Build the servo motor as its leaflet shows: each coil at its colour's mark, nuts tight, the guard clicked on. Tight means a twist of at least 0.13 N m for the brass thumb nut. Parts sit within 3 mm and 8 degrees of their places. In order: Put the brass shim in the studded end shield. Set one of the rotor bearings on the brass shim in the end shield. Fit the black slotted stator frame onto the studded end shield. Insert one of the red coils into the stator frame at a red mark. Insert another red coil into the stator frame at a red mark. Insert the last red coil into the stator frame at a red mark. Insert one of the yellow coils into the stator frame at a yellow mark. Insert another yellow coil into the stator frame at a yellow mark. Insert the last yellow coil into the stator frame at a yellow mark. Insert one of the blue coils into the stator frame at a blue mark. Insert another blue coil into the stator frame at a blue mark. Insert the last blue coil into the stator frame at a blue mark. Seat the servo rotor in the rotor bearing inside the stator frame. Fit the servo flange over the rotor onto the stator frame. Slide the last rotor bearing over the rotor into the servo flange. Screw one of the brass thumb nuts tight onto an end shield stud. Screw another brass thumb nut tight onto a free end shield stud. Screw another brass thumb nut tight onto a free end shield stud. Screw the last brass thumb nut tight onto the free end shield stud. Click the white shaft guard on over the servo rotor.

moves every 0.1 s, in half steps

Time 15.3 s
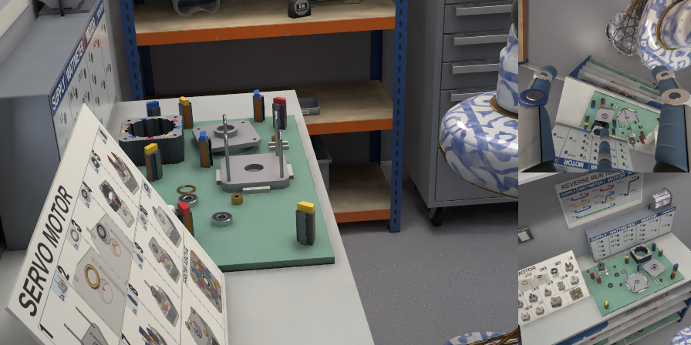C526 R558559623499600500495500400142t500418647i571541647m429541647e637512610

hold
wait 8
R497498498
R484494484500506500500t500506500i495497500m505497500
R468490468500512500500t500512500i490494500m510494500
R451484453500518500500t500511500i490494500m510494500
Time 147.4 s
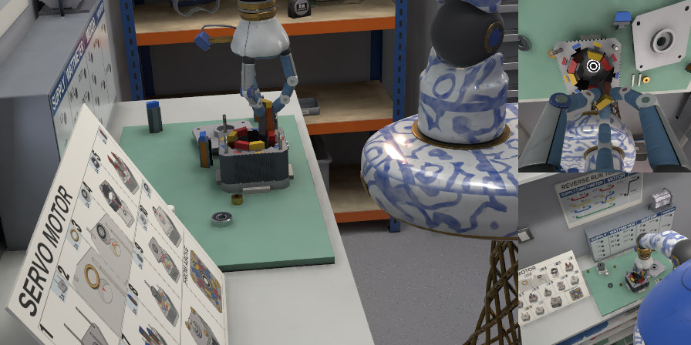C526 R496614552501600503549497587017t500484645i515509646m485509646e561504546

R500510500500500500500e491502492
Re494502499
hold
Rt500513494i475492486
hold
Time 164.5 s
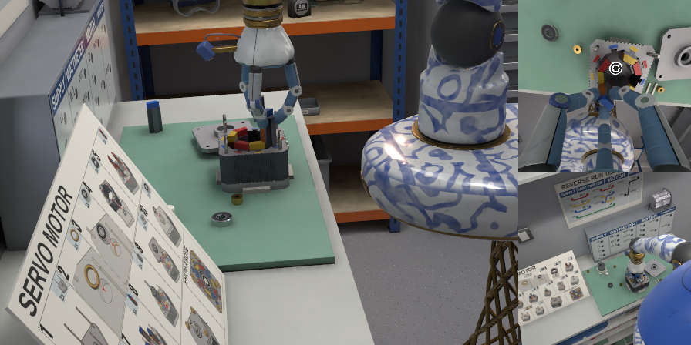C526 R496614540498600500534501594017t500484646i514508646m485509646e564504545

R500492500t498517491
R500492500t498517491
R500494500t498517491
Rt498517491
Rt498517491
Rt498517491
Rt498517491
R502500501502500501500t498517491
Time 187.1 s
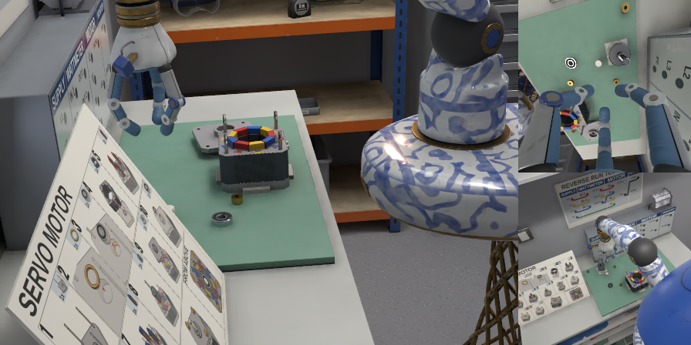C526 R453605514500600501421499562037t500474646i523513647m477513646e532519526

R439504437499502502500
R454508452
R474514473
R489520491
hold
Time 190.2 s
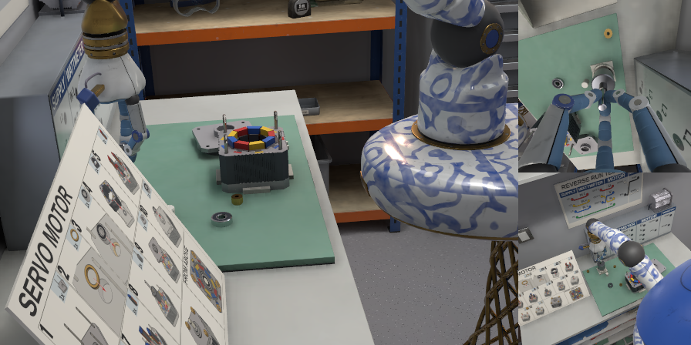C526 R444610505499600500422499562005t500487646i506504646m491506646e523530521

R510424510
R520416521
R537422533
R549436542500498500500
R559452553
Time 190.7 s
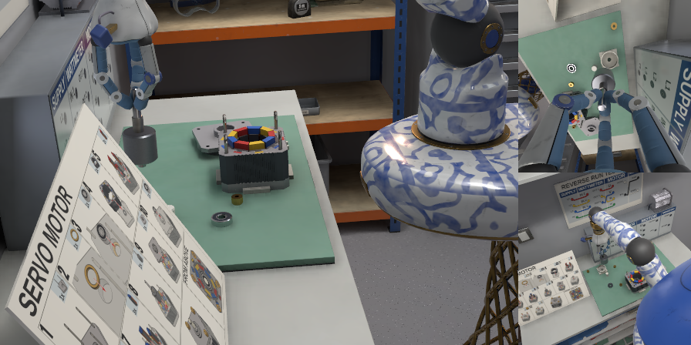C526 R451592512498600500421498562004t500487646i506504646m491506646e532520527

R564464558501498498500
R562478557i472482475m527481475
R556488551501498498500
R542492538
R531494530
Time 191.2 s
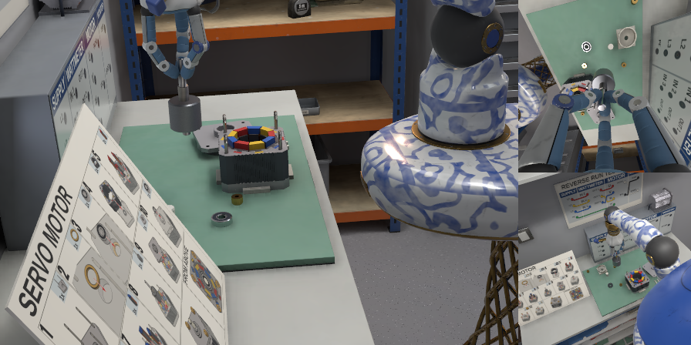C526 R466587525498600500420499560004t500487646i506504646m491505646e547509536

R538498534
R552500546501498498500
R562500557
R567506560
R564516558
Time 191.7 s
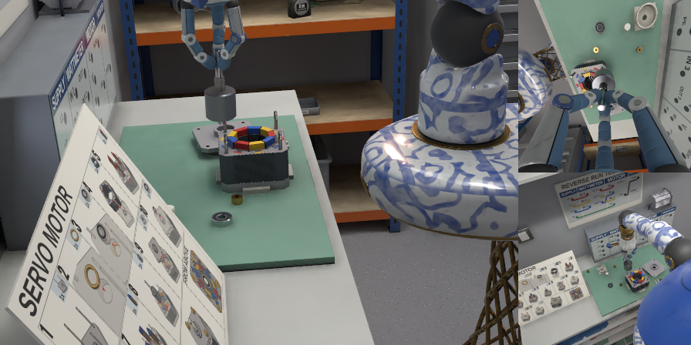C526 R478588536498600500420499560004t500487646i506504646m491505646e559504545

R558526552501498498500
R539534536
R521534516
R509520505i473482476m527480476
R503504502
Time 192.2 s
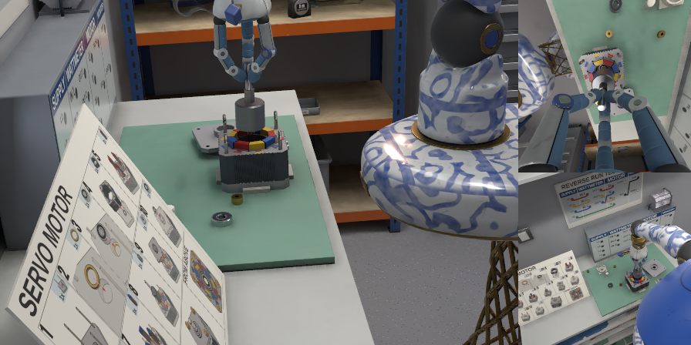C526 R489597546499600500419499559004t500487646i506504646m491505646e565503549

hold
hold
R497504498498500499500
R497512498
R497514498498500499500
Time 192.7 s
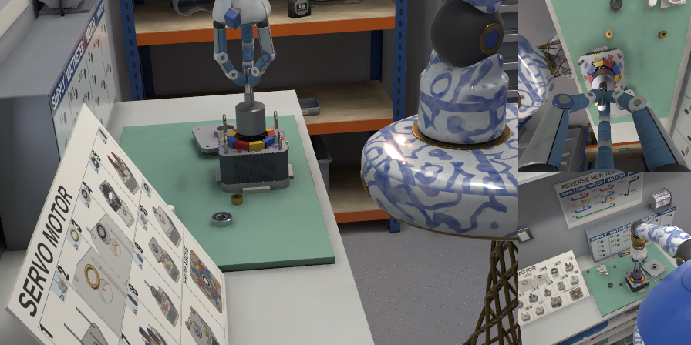C526 R489599546499600500419500559004t500487646i506504646m491505646e563503548

R500510500
R502508501
R500506500
R498506499
R500504500t500526483i474481476m526480475
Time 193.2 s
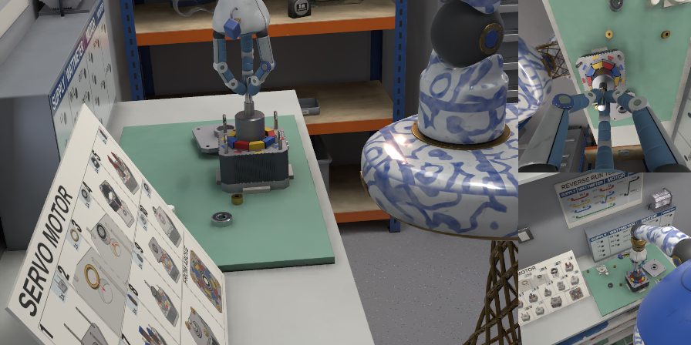C526 R489603545500600499419500559004t500487646i506504646m491505646e562504547

hold
hold
hold
R500508500
R500520500
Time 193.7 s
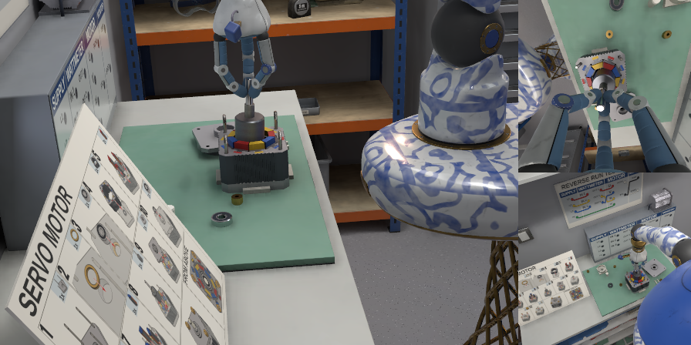C526 R489604545500600499419500559004t500486646i506502645m491504645e561504547

R500528500i475483477m526480476
R497536501i477485480m526482477
R497530501t500524485i479490481m526487479
R502522501500500500500
R502518501t500501502i504504506m501501503
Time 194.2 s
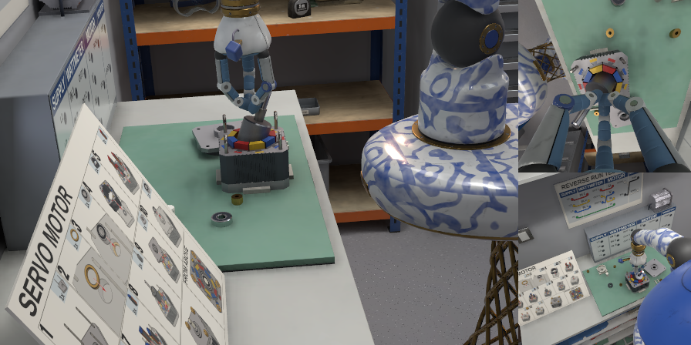C526 R489611546500600499419500559000t500489645i499498641m493504644e558505545

R500514500t500501502
R500510500t500503501m502499501
R500508500t500507499m506496499
R500510500t500508498
Rt500507497i496499498m505496497
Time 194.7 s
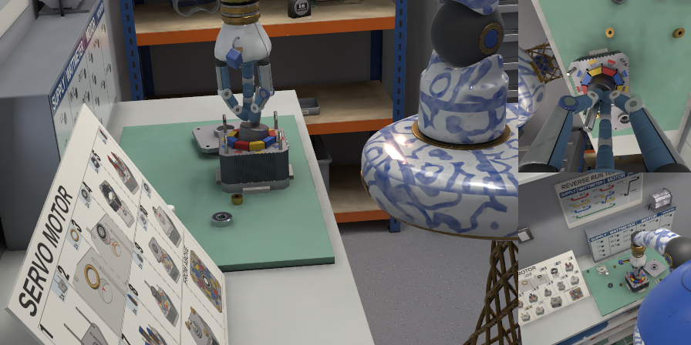C526 R488614545500600499419500559001t500490648i504502647m492507649e556505544

Rt500513493i488494492m514490490
Rt500522487i477487482m525483480
R500500500t500529480i470483471m533479469
R500498500t500527482i472485474m531480472
R500494500t500513490i486493487m516488485
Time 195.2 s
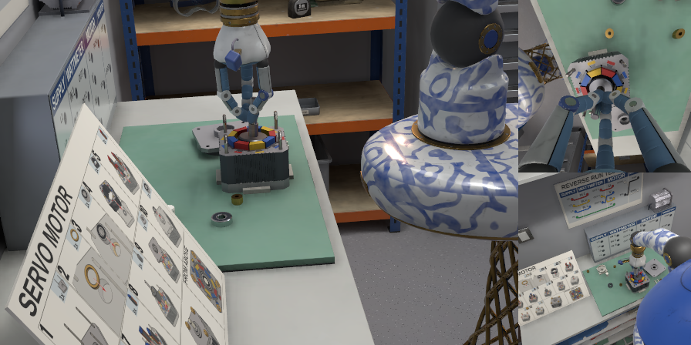C526 R488614545500600499419500559000t500491647i502500645m494505647e556505544

R500492500502500501500t500493498i508506499m495501497
Rt500484500i519512502m484507500
R502496501t500485501i518512503
R500496500m486506502
Rm494503501
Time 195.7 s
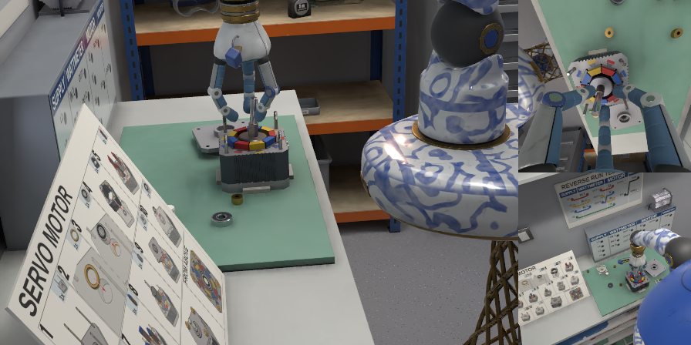C526 R488613545499600500419499559032t500476647i520512647m479512647e557505544

hold
hold
hold
R507498504497500505500
R514496508492500509500
R517494510491500511500
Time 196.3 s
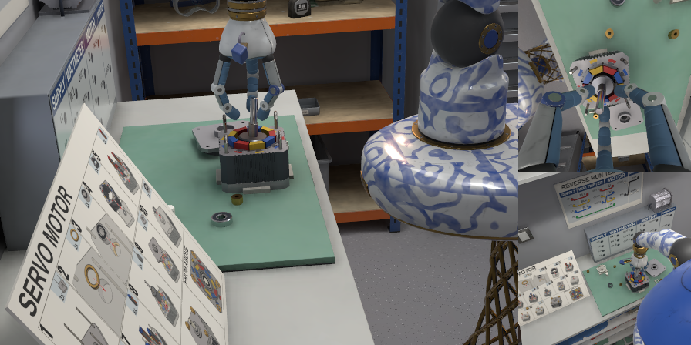C526 R490612546495600497419498559034t500475647i521513647m478513647e560504546

R514496508492500509500
R510498503494500506500
hold
R500500500
hold
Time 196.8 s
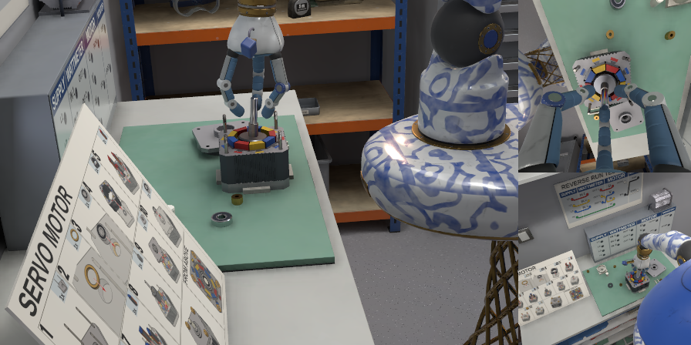C526 R491612547491599493419497559034t500475647i521513647m478513647e564503549

Rt500504500i497498500m503498500
Rt500506500i495497500m505497500
R499500502501498498500
Rt500506500i495497500m505497500
Rt500506500i495497500m505497500
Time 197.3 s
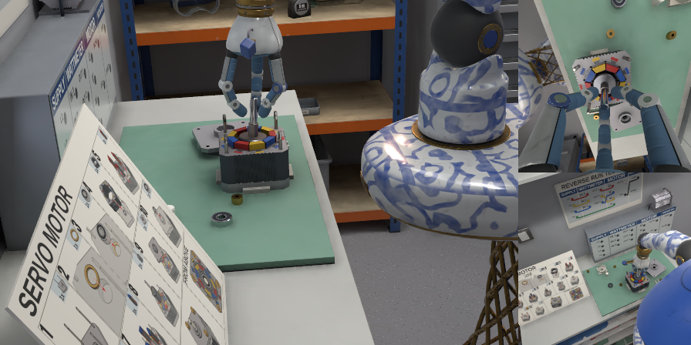C526 R491612547492599494419497558023t500481647i517510647m483510647e563503549

Rt500506500i495497500m505497500
Rt500506500i495497500m505497500
Rt500506500i495497500m505497500
Rt500504500i495497500m505497500
Rt500502499i498499499m502499499
R498500499t500511493i487492491m514492491
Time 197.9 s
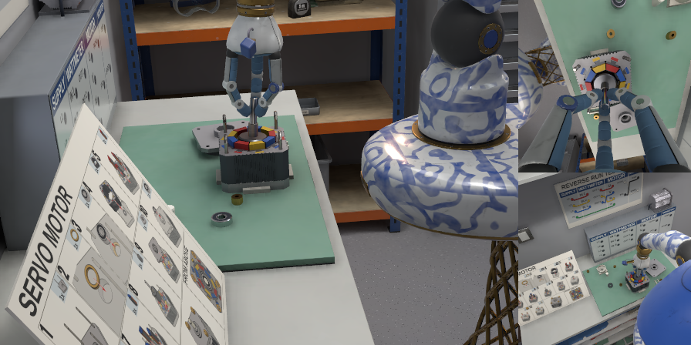C526 R491612547492599494419497558009t500488648i511506648m489506648e563503549

Rt500521487i476486481m525486481
Rt500527482i469482473m532482473
hold
R500494500t500525483i470482475
R500492500
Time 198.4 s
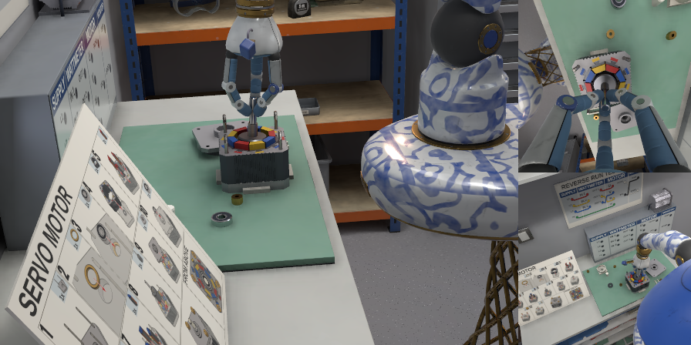C526 R491612547492599494419497558005t500491646i509506646m490506646e563503549

R498490499504500498500
R496490495508500493500
R492492493509500492500
R492496493509498492500
R498492496506498494500
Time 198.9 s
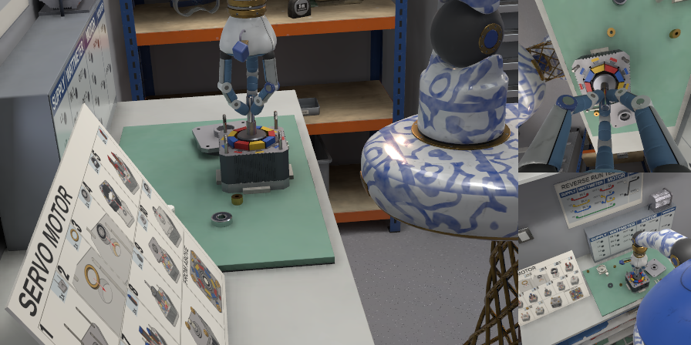C526 R490611546498600500418498558005t500491646i509506646m490506646e560504546

hold
hold
hold
R497498501
R499502502
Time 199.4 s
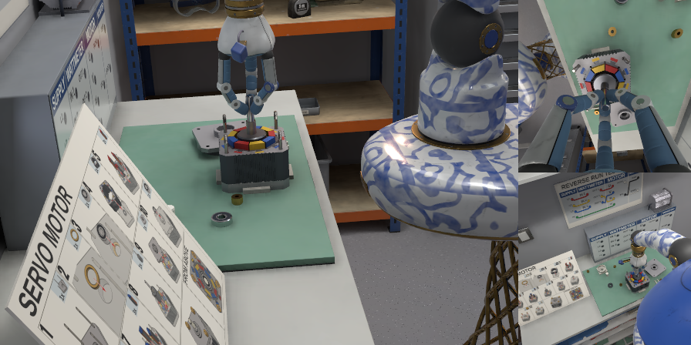C526 R490611545499600501418498557005t500491646i509506646m490506646e559504546

R500502500
R500502500
R500502500
R502502501t500524484m530481473
R502500501
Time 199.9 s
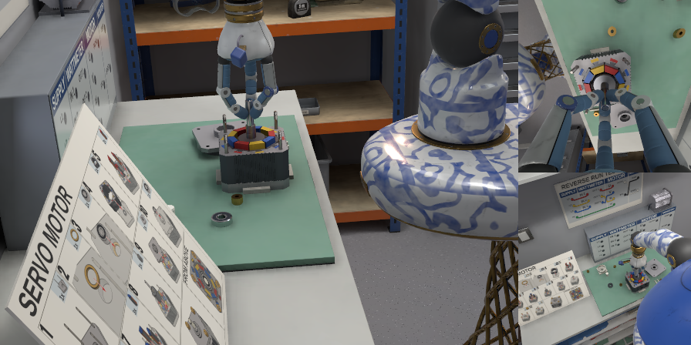C526 R490613546499600501418498557005t500491646i509506646m490506646e558505545

hold
hold
hold
R500498500
R500500500
R500502500
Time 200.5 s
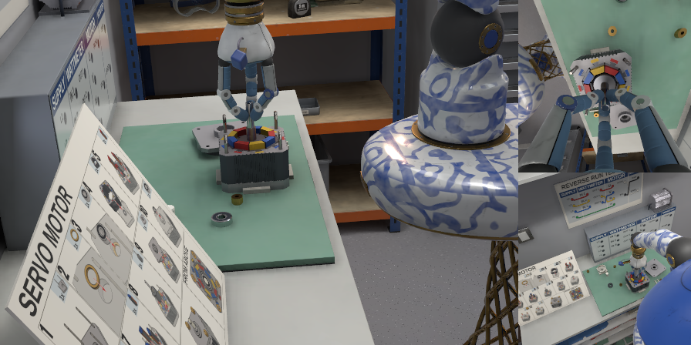C526 R490614546499600501418498557005t500491646i509505646m490506646e558505545

R500500500
R500498500
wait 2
R502502501t500513493i483490489m517490489
Rt500501500i499500500m501500500
Rt500499500i501500500m499500500
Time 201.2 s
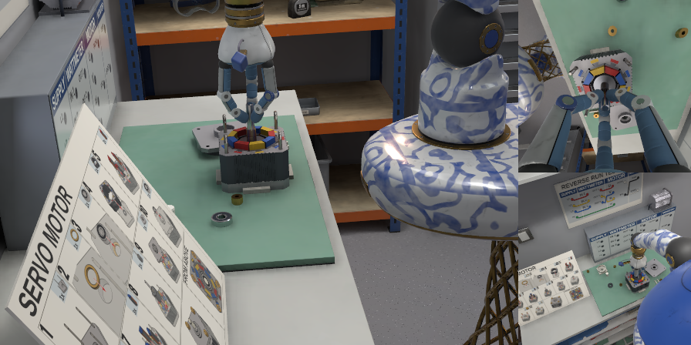C526 R490614546498600501418498557007t500490646i510506646m489506647e557505545

Rt500499500i501501500m499501500
Rt500498499i501501499m499501499
R500498500t500498499i502501499m498501499
R500480500t500491500i508504500m492504500
R499462502t500485500i512507500m488507500
R498452503t500482500i515509500m485509500
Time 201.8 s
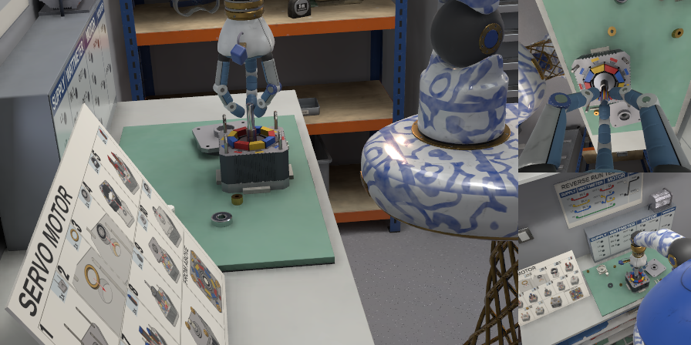C526 R490610546498600501418498557024t500480646i517510646m482510646e559504546

R497452510t500482500i516509500m484509500
R489462526t500484500i515509500m486508500
R481474549
R472488572t500495500
R467496589
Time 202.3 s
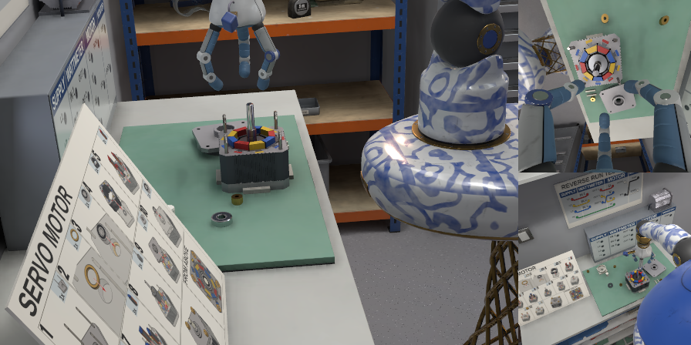C526 R486602556499600501418499557067t500458646i535521646m464520646e560504548

R465500596500500500500
R466502594
R471510578
R477524560
R483548541
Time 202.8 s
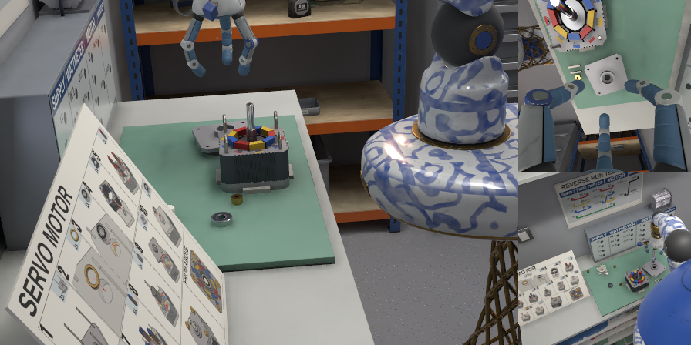C526 R479603577499600500418499557068t500458646i536521646m464521646e547508549

R489570526
R496586511500498500500
R500590504
R502576501
R503554499
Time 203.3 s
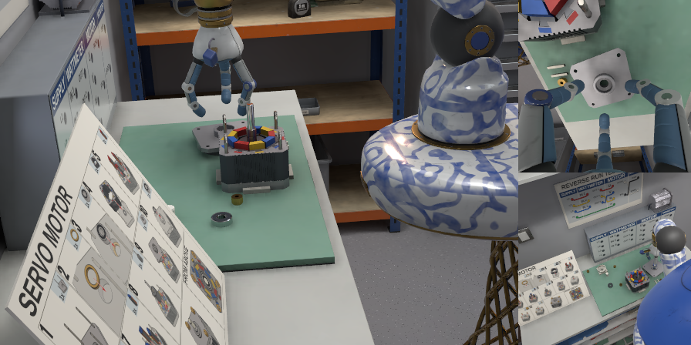C526 R477625582500600501417500557068t500458646i536521646m464521646e534514550

R501528498
hold
hold
hold
R502512501t500503500i498499500m502499500
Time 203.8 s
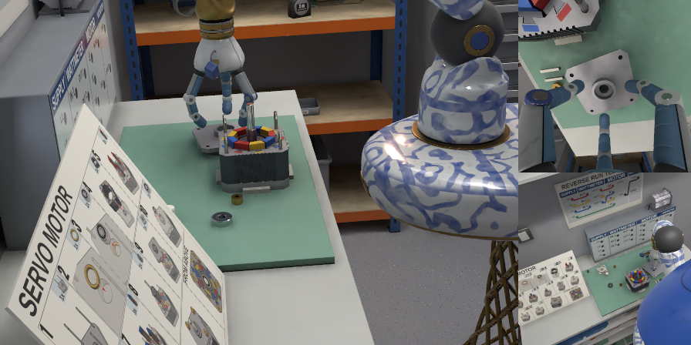C526 R477629582500600501417499556068t500458646i536521646m464521646e532515550

R503524499502502501500t500505500i496497500m504498500
R501526498
R501520498t500505500i496498500m504498500
R502512501t500505500i496498500m504498500
Rt500505500i496498500m504498500
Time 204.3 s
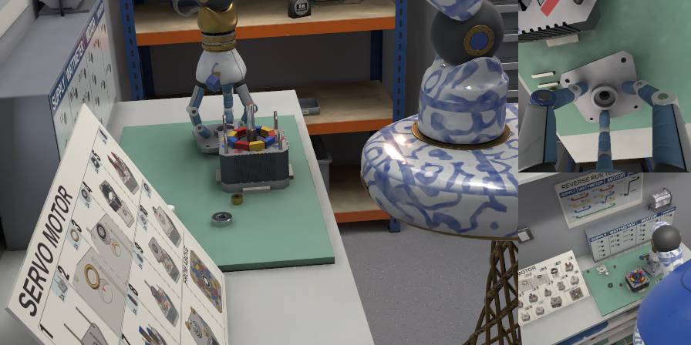C526 R477634582499600502418499557056t500465647i532518646m468518646e529517550

Rt500505500i496498500m504498500
Rt500505500i496498500m504498500
Rt500505500i496498500m504498500
Rt500505500i497498500m504498500
Rt500505500i497498500m504498500
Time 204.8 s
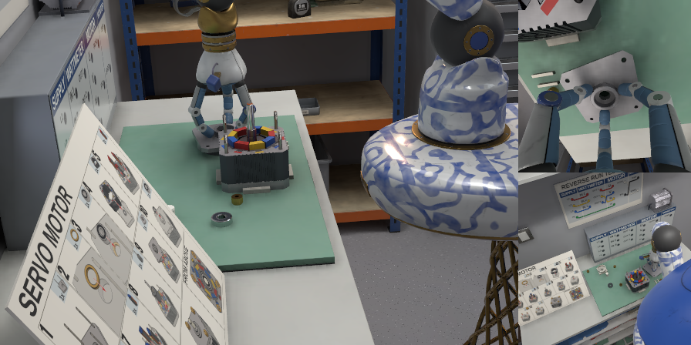C526 R477634582499600501418499557044t500471647i527516646m473516646e530517550

Rt500499500i497498500m504498500
Ri497498500m504498500
Rt500506498i495497498m506496498
Rt500520492i481489491m519488490
Rt500530486i468482480m532481479
R500496500t500531484i465480476m535479475
R500476500t500530484i465480476
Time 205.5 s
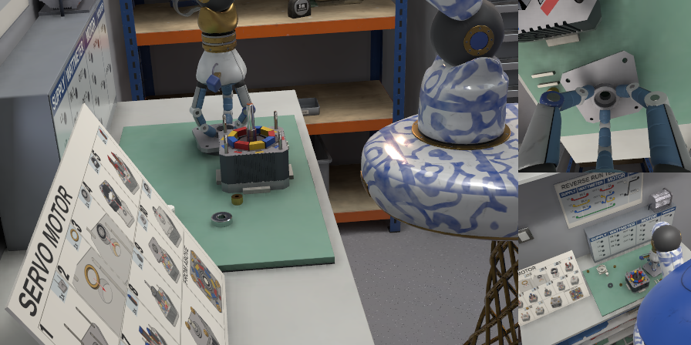C526 R477634582499600501418499557036t500475646i523514646m478514646e530517550

R500452500
R501424498500504500500
R500400496500506500500m535480475
R504390489500508500500
R507390483500510500500
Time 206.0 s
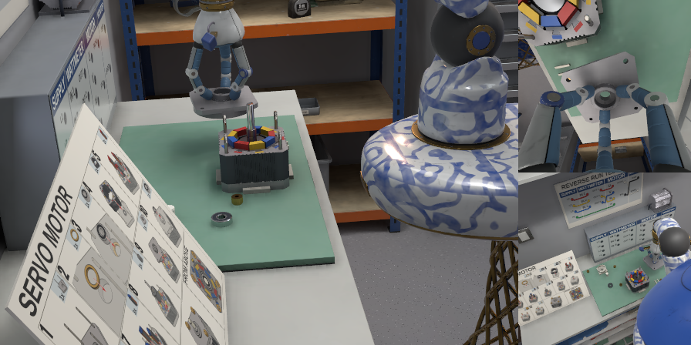C526 R477613580499600501420498560036t500475646i522514646m477514646e542510549

R511406474498510499500
R514428464498510499500
R517458450501510498500
R523482437501508498500
R529494418498508499500
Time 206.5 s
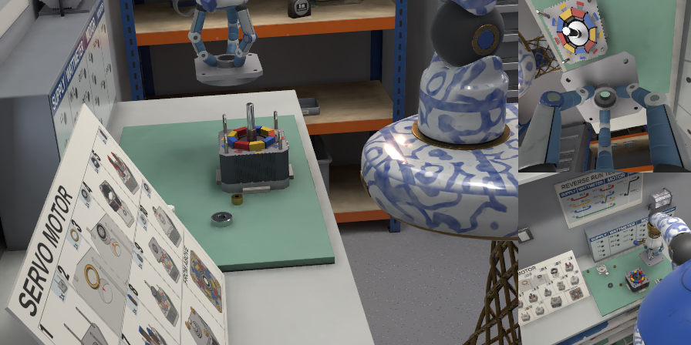C526 R481598569499600502426498567036t500475646i522514646m477514646e556505549

R536498405498510499500
R535498407500508500500
R530500420498506499500
R520506445498504499500
R511510469m536481475
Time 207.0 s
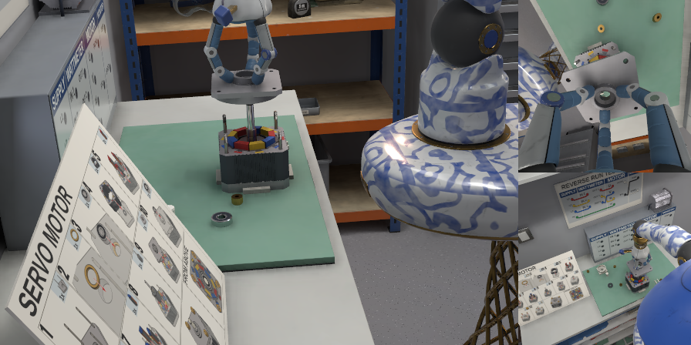C526 R489599547498600501430498572036t500475646i522514646m477514646e565503549

R505508487
hold
hold
hold
R500508500
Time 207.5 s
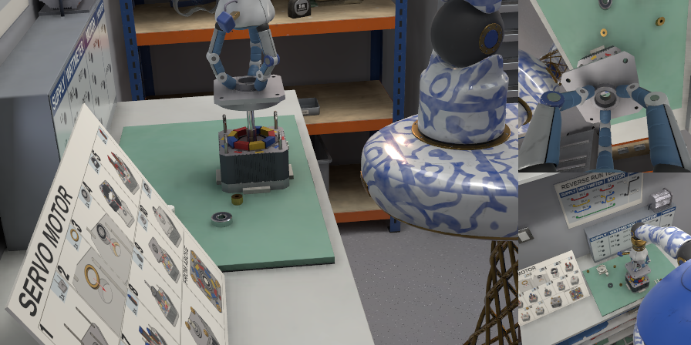C526 R490600546498600501430499572036t500475646i523514646m478514646e565503549

R503518499498498499500
R503526499
R500528500
R500532500
R500534500
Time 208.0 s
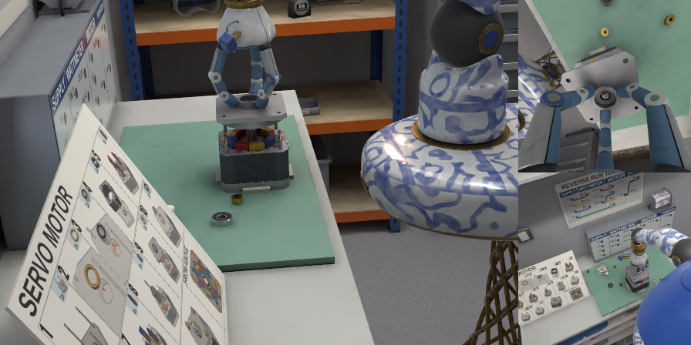C526 R490607545499600500430499571036t500475646i523514646m478514646e561504547

R500526500
R500518500
R502512501
R500508500
R500506500
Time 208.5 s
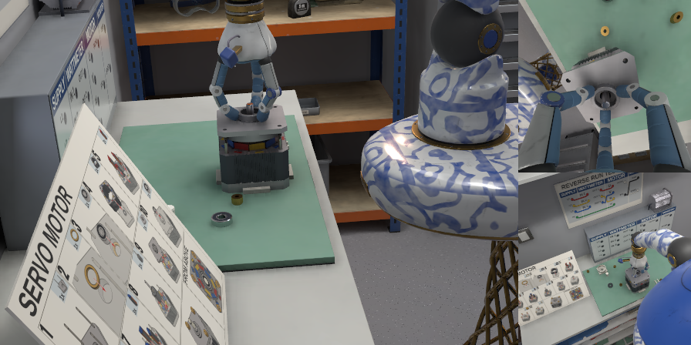C526 R490613545499600500430499571036t500475646i523514646m478514646e558505546

R500506500
R500504500
hold
hold
hold
R500506500
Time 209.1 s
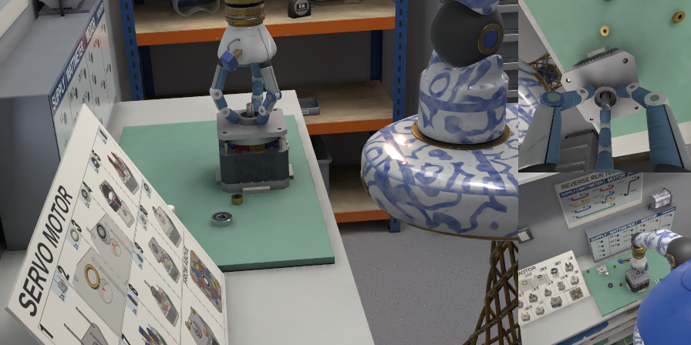C526 R490614545499600500430499571036t500475646i523514646m478514646e557505545

R500514500
R500514500
R502510501e494502490
hold
Ri465481476m535481477
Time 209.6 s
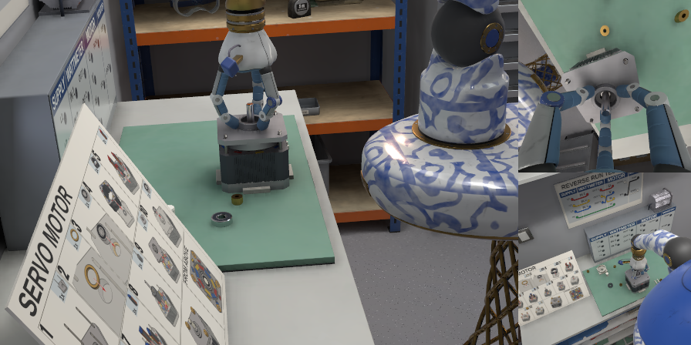C526 R490617545499600500430499571036t500476646i523514646m478514645e556505544

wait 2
R500510500t500515494i481489491m519489491
Rt500499500i500499500m501500500
Ri501500500m499500500
Rt500498500i501500500m499501500
Rt500498500i501501500m499501500
Rt500497500i502501500m498502500
R502510501t500492501i506503501m494504501
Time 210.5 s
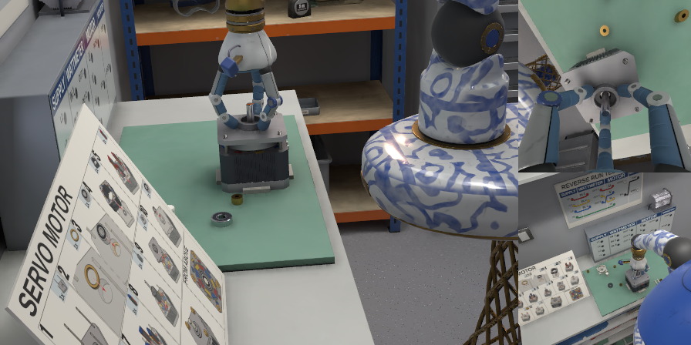C526 R490617545499600500430499571040t500473645i525515645m476515645e556505544

R502508501t500490502i508504502m492504502
R502494501t500489502i509505502m491504503
R500478500t500489502i509505502m490504503
R500468500t500496501i504502501m496501501
R502468501502500501500t500502500i499499500m501499500
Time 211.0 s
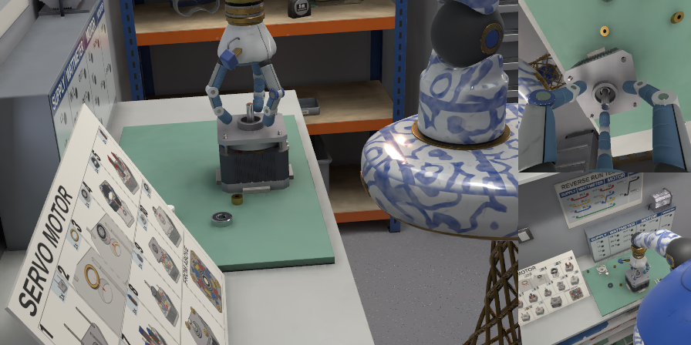C526 R490613545499600500430499571062t500461647i534520647m467519647e558505545

R500480500i497498500
Rm503499499
hold
Rt500501500i499499500
R500502500
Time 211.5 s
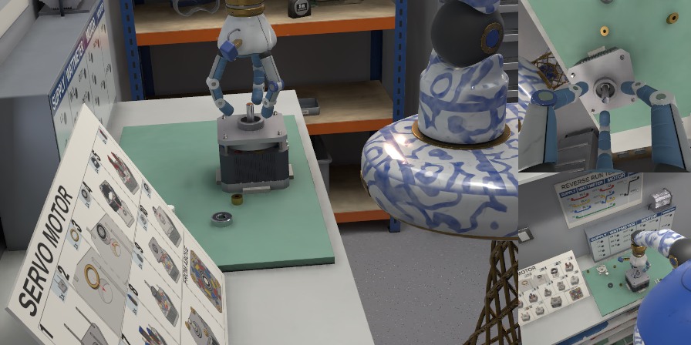C526 R490610545498600501430499571055t500465647i531518647m470518646e560504546

R498512499
R497524501
R497526501
R497524501
R500514500
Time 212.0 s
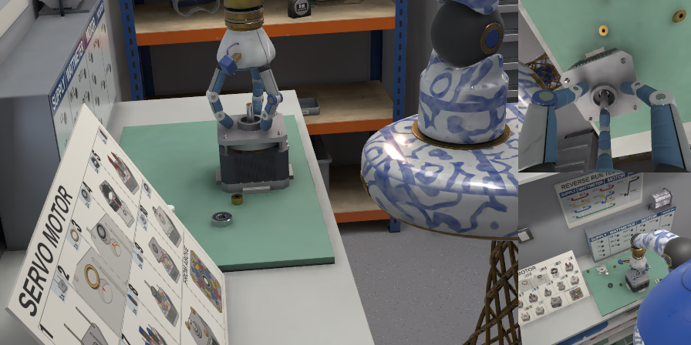C526 R489616545499600501430499571054t500465647i531518647m470518646e556505544

hold
hold
hold
Rt500503500i497499500m502499500
Rt500505500i495497500m504498500
Rt500506500
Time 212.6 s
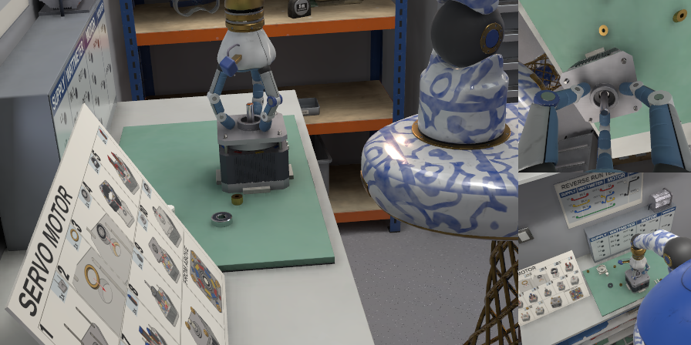C526 R490616545498600501430499571050t500467647i529517647m471517646e556505544

Rt500506500i495497500m504498500
Rt500506500i495497500m504497500
Rt500503500i495497500
Rt500500499i498499500m504497501
Rt500507497i492495496m507496497
Rt500520491i478487488m521488489
Rt500530485i466481477m532481478
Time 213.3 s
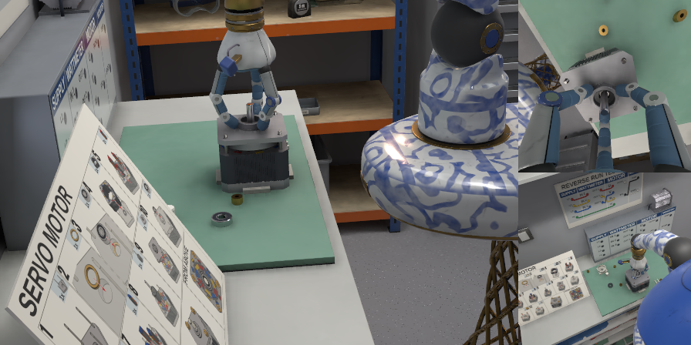C526 R490616545499600501430499571038t500473646i523513646m477514646e556505544

Rt500532483i464480474m535480475
Rt500531484m534480476
hold
Rt500530484
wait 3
R500496500
R500498500
hold
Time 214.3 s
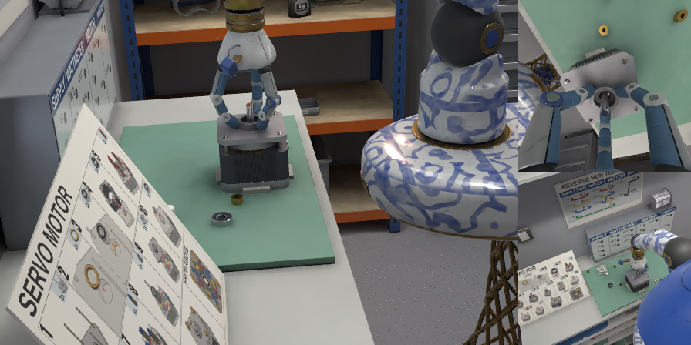C526 R490616545499600501430499571036t500475646i522513646m478514646e556505544

R500502500
R500502500
R500504500
hold
hold
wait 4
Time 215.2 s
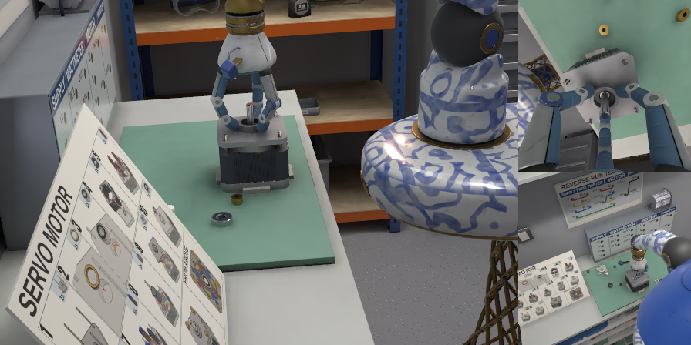C526 R490617545499600501430499571036t500475646i522513646m477514646e555505543

hold
Ri465479475m534478476
R500500500
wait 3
Rt500516493i480488490m519488490
R499500502t500500499i499500500m501500500
Rt500499500i501500500m499500500
Rt500499500i501501500m499501500
R500500500t500499500i501501500m499501500
Rt500498500i502501500m498501500
Rt500494500i506504500m495503500
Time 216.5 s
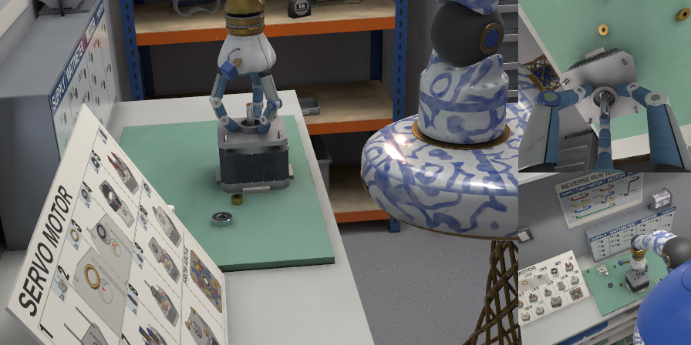C526 R490618546498600501430499571042t500471646i525514646m475515646e555505543

R500496500t500494500i506504500m495503500
R500484500i505503500m496502500
R500470500i502501500
R502466501
R500468500
